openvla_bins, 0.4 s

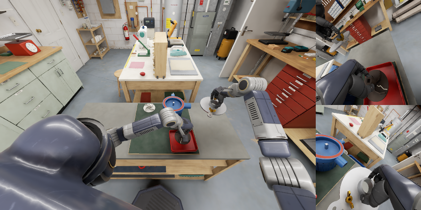R 341 -14 643, -1 69 72, -8 -72 69, 30, tips 15 15 125, 15 76 126, 6 45 63, -10 43 56, -22 42 51. L 155 172 635, 0 69 72, -91 30 -29, 8, tips 15 -30 124, 15 -62 125, 7 -45 63, -10 -43 55, -22 -42 51. Base. Head 31 46. Camera 686, 0 -69 -72

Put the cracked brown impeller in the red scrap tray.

128 128 128 128 128 128 40 128 128 128 128 128 128 128 128 128 128 128 128 128 128 128 130 136 129 128 128 128 0 128 128 128 128 128 128 128 128 128 128 128 128 128 128 128 128 128 128 128 128
